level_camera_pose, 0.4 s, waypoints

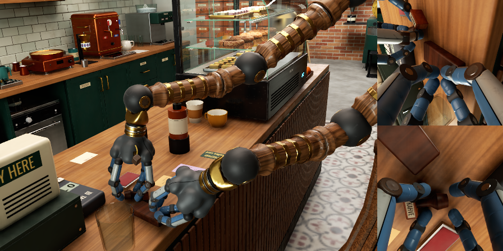R -204 553 934, -18 98 -10, -83 -10 55, 49, tips 0 -35 179, 34 0 179, 0 34 179, -34 0 179. L -100 535 811, -69 61 39, 72 57 39, 10, tips 0 15 179, 15 0 179, 0 -15 179, -15 0 179. Camera 579, -2 35 94, 100 5 0
R449638484482598490417490555049t500500500i500500500m500500500r500500500 L475634453431561539572557539010t500500500i500500500m500500500r500500500

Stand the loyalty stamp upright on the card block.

R449639484482598489417491555040t500506500i495500500m500495500r505500500 L475635453432562539574556539016t500506503m500499500r493503503
